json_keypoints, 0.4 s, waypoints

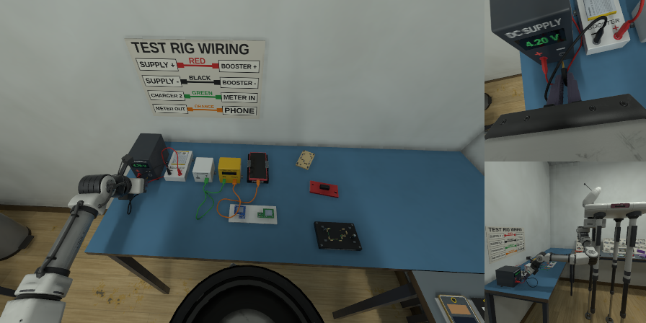R 676 398 54, 61 0 -79, 1 -100 0, 9. Base. Camera 249 4 666, 67 3 -74, 5 -100 0
{"arm": {"points": [601.9, 397.7, 148.5, 675.3, 412.9, 53.7, 675.7, 383.6, 53.8]}, "base": [0.0, 0.0, 0.000]}

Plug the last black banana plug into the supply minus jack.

{"arm": {"points": [603.8, 399.6, 136.8, 677.1, 410.8, 41.9, 677.4, 390.5, 41.9]}, "base": [0.3, 0.1, 0.000]}
